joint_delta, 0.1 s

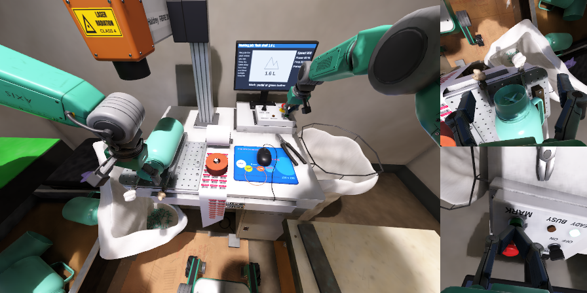R joints 112 -5 -6 50 9 -40 -2, 766 -272 256, 37 0 -93, 0 100 0, 0. L joints 127 40 48 136 98 76 -96, 340 269 277, 0 29 -96, 0 96 29, 116. Torso joints 233. Base. Head 5 45. Camera 126 -5 641, 70 7 -71, 9 -100 -1

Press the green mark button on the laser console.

R491500500499500510500500 L500500500499500500499501 B500500500
